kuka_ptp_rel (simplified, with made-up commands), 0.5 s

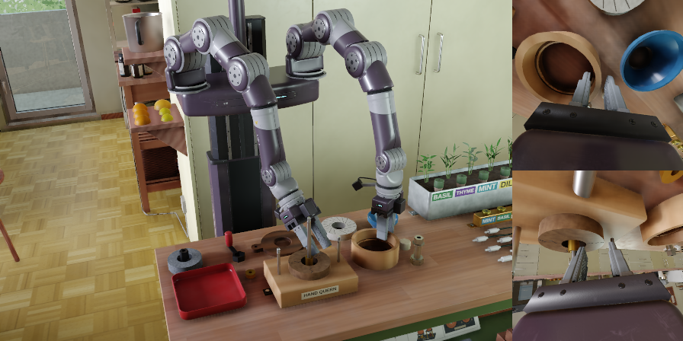R joints -27 66 42 59 0 -31 -5, 535 51 93, 61 31 -73, -51 86 -6, 40. L joints 12 69 34 58 1 19 22, 467 277 51, -1 -1 -100, -57 82 0, 28. Torso joints 909. Base. Camera 1555 -349 807, -89 21 -41, 25 97 -5

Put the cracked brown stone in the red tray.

R: PTP_REL {A1 0.32, A2 2.95, A3 -0.90, A4 -2.20, A5 -0.53, A6 0.19, A7 0.26}
R: GRIP(41.0)
L: PTP_REL {A1 -0.06, A2 -0.28, A3 -0.03, A4 0.16, A5 -0.15, A6 0.20, A7 0.20}
